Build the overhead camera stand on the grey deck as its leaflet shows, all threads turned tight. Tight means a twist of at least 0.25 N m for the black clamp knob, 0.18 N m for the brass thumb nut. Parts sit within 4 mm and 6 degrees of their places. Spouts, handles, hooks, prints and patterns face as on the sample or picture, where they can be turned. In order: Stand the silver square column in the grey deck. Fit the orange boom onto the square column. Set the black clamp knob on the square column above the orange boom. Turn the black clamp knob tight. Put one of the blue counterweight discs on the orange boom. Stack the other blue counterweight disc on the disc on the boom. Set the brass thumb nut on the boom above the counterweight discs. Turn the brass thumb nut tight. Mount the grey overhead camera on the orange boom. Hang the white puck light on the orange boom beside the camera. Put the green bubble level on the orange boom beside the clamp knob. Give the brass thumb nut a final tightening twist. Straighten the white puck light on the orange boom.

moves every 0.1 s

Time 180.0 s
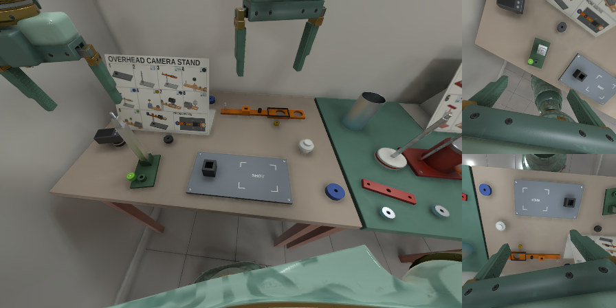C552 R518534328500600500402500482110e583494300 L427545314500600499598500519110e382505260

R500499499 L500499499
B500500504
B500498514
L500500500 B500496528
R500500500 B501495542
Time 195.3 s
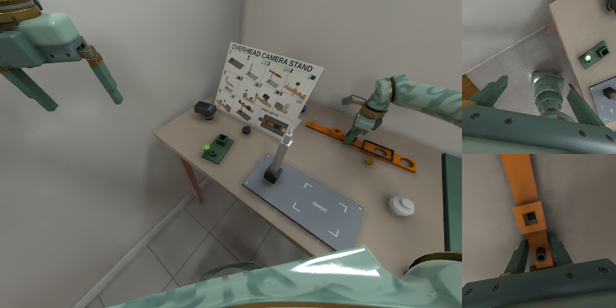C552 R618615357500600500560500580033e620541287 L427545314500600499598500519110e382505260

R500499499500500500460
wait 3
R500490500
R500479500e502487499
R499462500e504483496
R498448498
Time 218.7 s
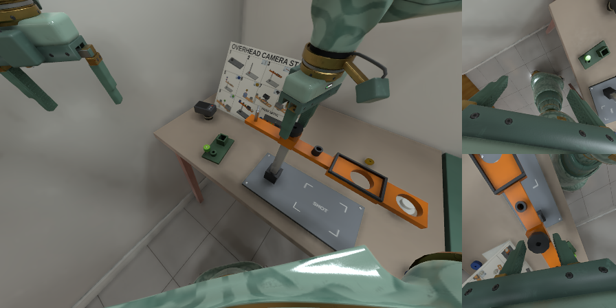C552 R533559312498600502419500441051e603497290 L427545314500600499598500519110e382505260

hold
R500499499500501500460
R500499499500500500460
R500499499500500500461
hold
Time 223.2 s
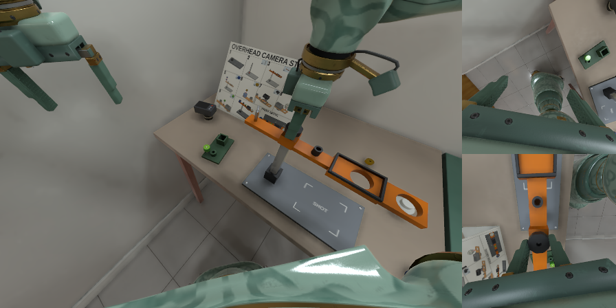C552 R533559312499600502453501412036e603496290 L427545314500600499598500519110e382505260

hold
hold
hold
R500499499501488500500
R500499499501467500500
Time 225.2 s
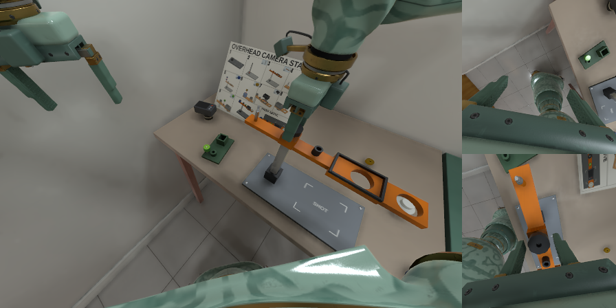C552 R534560312499600502558499582051e604497289 L427545314500600499598500519110e382505260

R501500500500447500500e500499499
R500499500500446500500
R500499500501446499500
R500500500501446499500
R500500500501446499500
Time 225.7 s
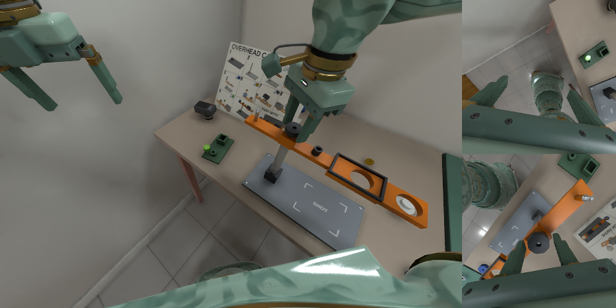C552 R534560312499600502463498593051e604497290 L427545314500600499598500519110e382505260

R500499500501446499500e499498499
R499499500501446499500
R499499500500446499500
R500500500500446499500
R500500500501446500500e500499499
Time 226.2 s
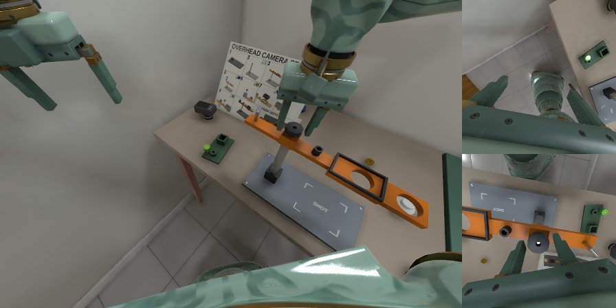C552 R534559312499600502402499519051e603497290 L427545314500600499598500519110e382505260

R499500499501446500500
R499499498501452499500
R500500499501460499500
R500500500500472499500
R500499500500487500500
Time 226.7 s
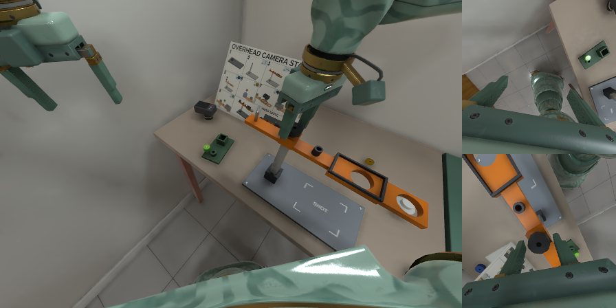C552 R533560312499600502418500443051e603497290 L427545314500600499598500519110e382505260

R500499499500497500500
hold
hold
R500500500500500500460
R500500500500500500460
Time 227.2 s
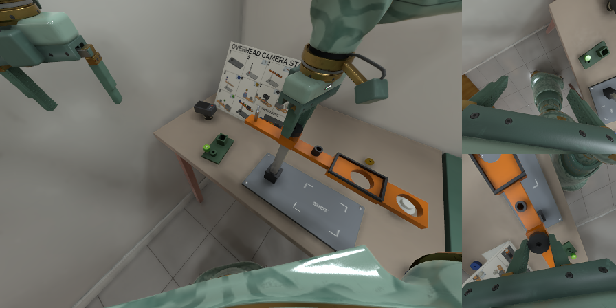C552 R533560312499600502419500441036e603497290 L427545314500600499598500519110e382505260

R500499500500500500464
hold
R500500499500512500500
R500500499500534500500e500498499
R501500500500549501500
R501500500499553501500
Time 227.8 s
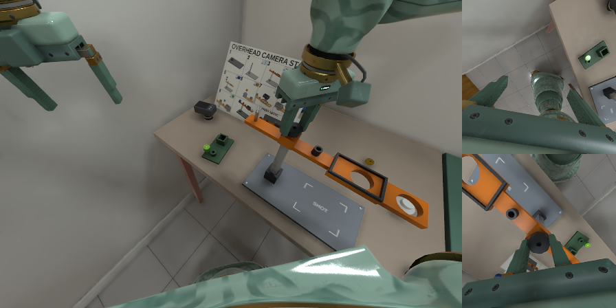C552 R534560312499600502402499479036e603497290 L427545314500600499598500519110e382505260

R501500500499553501500e500499499
R501500499499553501500
R500500499500554501500
R500500499499555500500
R500500499499555501500e500499499
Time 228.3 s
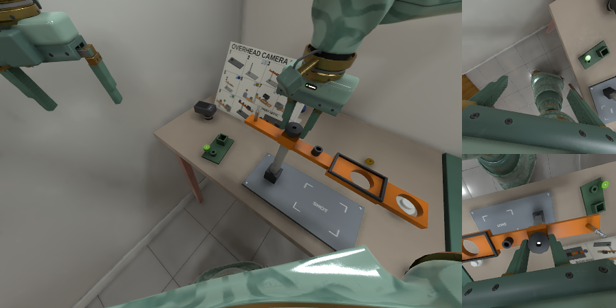C552 R534560312499600502429498570036e603497290 L427545314500600499598500519110e382505260

R500500499499554501500
R500500499499553501500
R500500499499554501500
R500500499499555501500
R500500499499554501500e499498499
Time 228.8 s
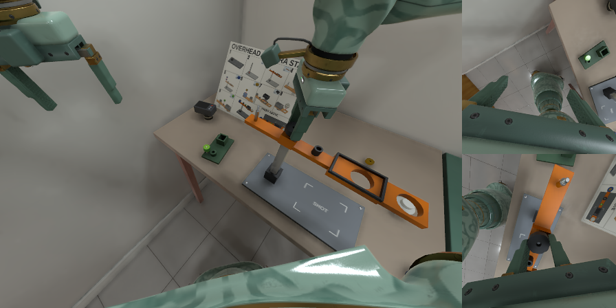C552 R534560312498600502522498598036e604497289 L427544314500600499598500519110e382505260

R499500499499553500500
R499500499499554500500
R499500499499554501500
R500500500499554501500
R499500500499554501500e498498500
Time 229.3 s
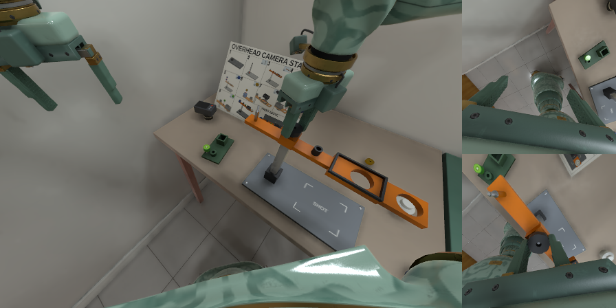C552 R534560312498600502593501535036e604497290 L427545314500600499598500519110e382505260

R499500500499554500500
R499500499499554500500
R500500500500554501500
R500500500499554501500
R499500500499554501500e498498500
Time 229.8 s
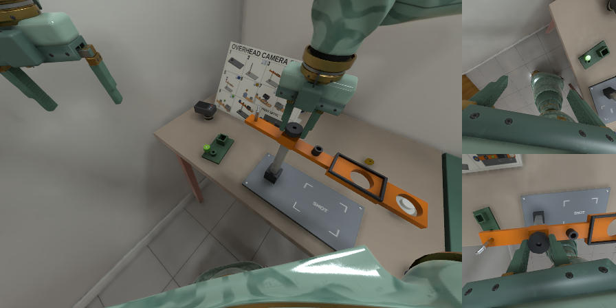C552 R534560312498600502580503440036e604497290 L427545314500600499598500519110e382505260

R499500500499553500500
R500500500499554501500
R500500500499554501500
R500500500499554501500
R500500500499549501500e499498499
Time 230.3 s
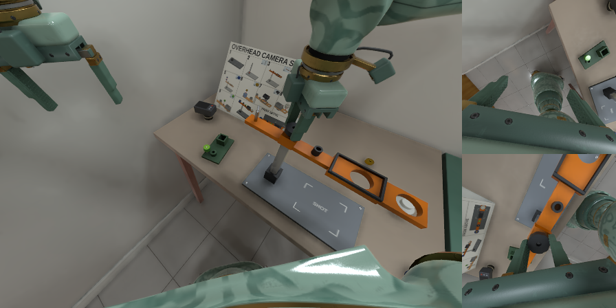C552 R533560312498600502494502400036e603497290 L427545314500600499598500519110e382505260

R500500500500541500500
R500500500500528500500
R500500500500513500500
hold
hold
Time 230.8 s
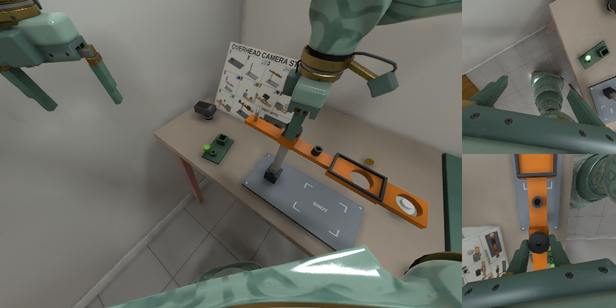C552 R533560312499600502453501412036e603496290 L427545314500600499598500519110e382505260

R500500500500500500515
hold
hold
hold
R500499499500496500500
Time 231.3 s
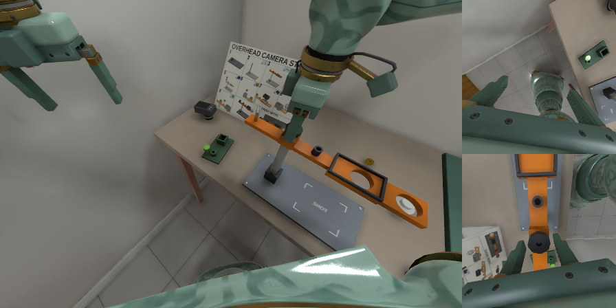C552 R533560312499600502453501412051e603496290 L427545314500600499598500519110e382505260

R500499499501478500500
R500500499501458500500
R501500499501448499500
R501499499501446499500
R500499499501446499500e499497498
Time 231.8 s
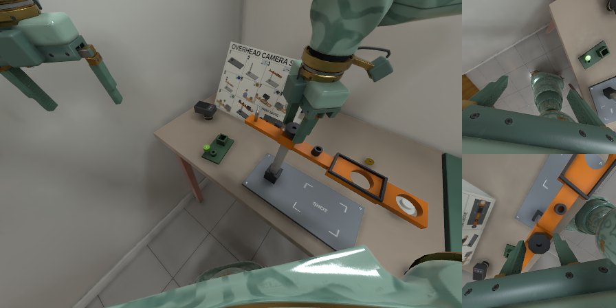C552 R533560312498600502523502403051e604497290 L427545314500600499598500519110e382505260

R500500499501447499500
R500499499501446499500
R501499499501446499500
R501500499501446499500
R501500499500446499500e500498499
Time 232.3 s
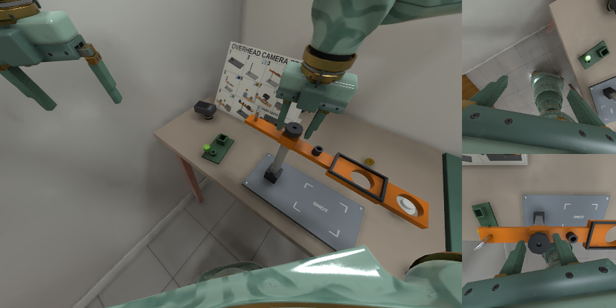C552 R534560312499600502594502466051e604497290 L427544314500600499598500519110e382505260

R501500499500446499500
R500499500501447500500
R501500500501446500500
R501500500501446499500e501499499
R500499500501446499500
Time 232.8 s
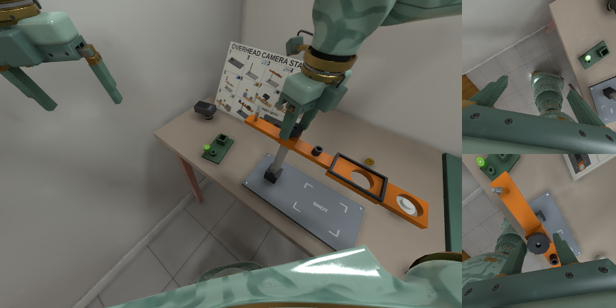C552 R534560312499600502579500561051e604497289 L427545314500600499598500519110e382505260

R500499500501447499500
R500500500501447499500
R501500500501447499500e500498499
R500499500501446499500
R500499500500446499500
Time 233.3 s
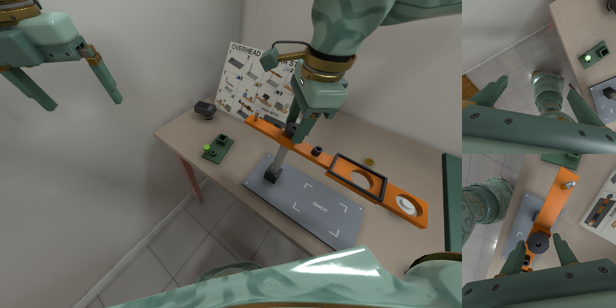C552 R534560312499600503492497600051e604497289 L427545314500600499598500519110e382505260

R500500500500446499500
R500500500500446500500e500499499
R500499500501446500500
R499499500501446499500
R499500499501446499500
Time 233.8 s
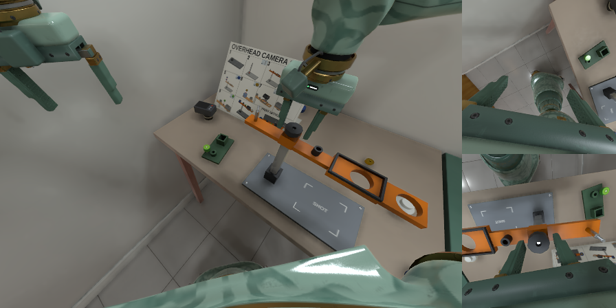C552 R534560313499600502412498547051e603497290 L427545314500600499598500519110e382505260

R499500500501446499500
R500500500501446499500e499498499
R500499499501448499500
R500499499500456499500
R500499499500465499500
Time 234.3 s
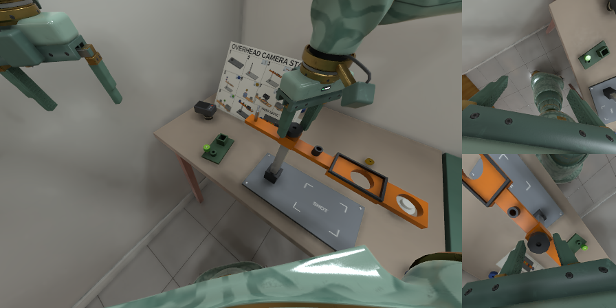C552 R534560312499600502410500456051e603496290 L427545314500600499598500519110e382505260

R500500499500480500500
hold
hold
hold
R500499500500500500460
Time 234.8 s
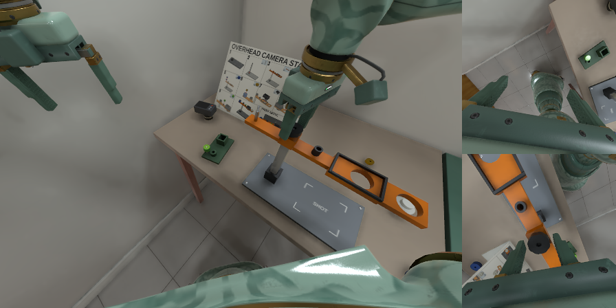C552 R534560312498600502419500441051e603497290 L427545314500600499598500519110e382505260

R500499500500500500460
R500500500500500500460
R500500499500500500490
R500500499500512500490
R500500500500532500490
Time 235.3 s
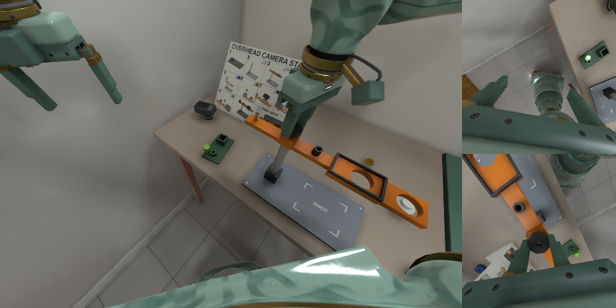C552 R533560312499600502412500452035e603497290 L427545314500600499598500519110e382505260

R501500500499547501500e500499499
R501500500499552501500
R500500499499552501500
R500500499499552500500
R500500499499553501500e500499499
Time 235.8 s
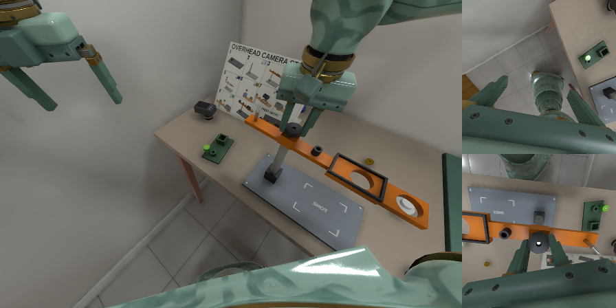C552 R534560312499600502410498544035e603497290 L427545314500600499598500519110e382505260

R501500499499553501500
R500500499499553501500
R500500499499553501500
R500500499499552501500e500499499
R500500499499553501500
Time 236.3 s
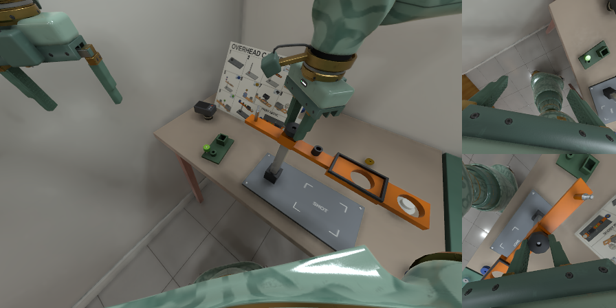C552 R534560312498600502486498599035e604497289 L427545314500600499598500519110e382505260

R500500499499553501500
R500500499499552501500
R499500499499552501500
R499500499499552500500e498497500
R499500499499553500500
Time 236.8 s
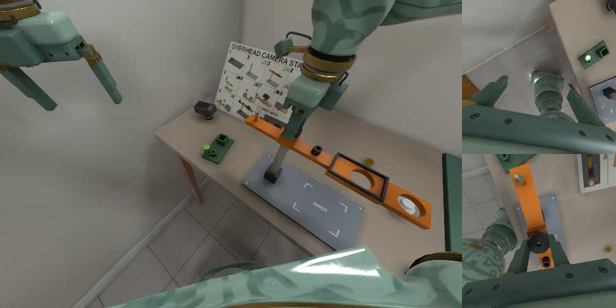C552 R534560312499600502573500568035e604497290 L427545314500600499598500519110e382505260

R499500499499553501500
R500500499500553501500
R500500500499552501500e499500500
R499500500499552501500
R499500500499552500500
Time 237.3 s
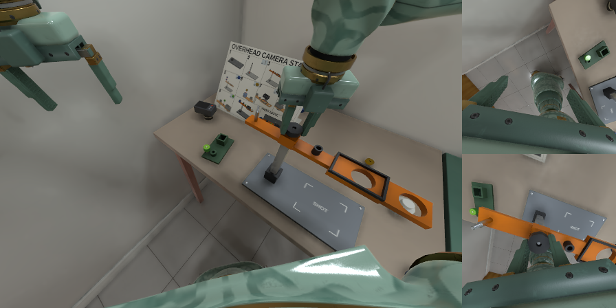C552 R534560312498600502598502478035e604497290 L427545314500600499598500519110e382505260

R499500500499553500500
R500500500499553501500e499498499
R500500500500548501500
R500500500500540500500
R500500500500528500500
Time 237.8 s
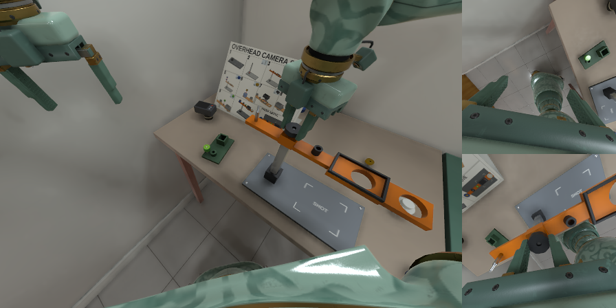C552 R533560312499600502550502413035e603496290 L427545314500600499598500519110e382505260

R500500500500514500500
hold
hold
R501500499501503500539
hold
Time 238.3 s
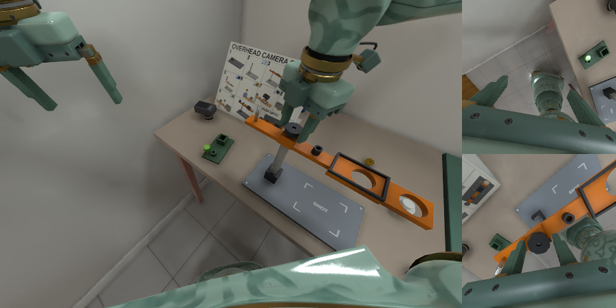C552 R533560312499600502544502410065e603496290 L427545314500600499598500519110e382505260

hold
hold
hold
hold
R500498499
R500492499
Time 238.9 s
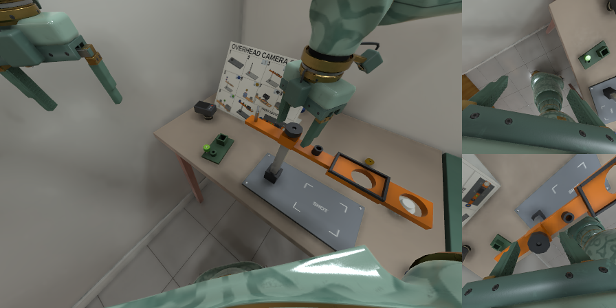C552 R533560312499600502543503410074e603496290 L427545314500600499598500519110e382505260

R501485500
R504482503
R508484507
R517493515499500500500
R525505523
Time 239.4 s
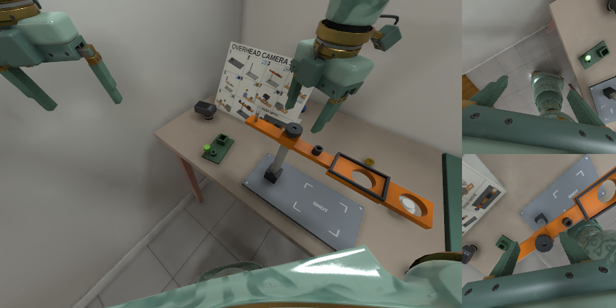C552 R539553317499600502543502410074e605495287 L427545314500600499598500519110e382505260

R528519528e515521502
R528527528500499499500e513523504
R526530527
R522528523500500499500
R516522517
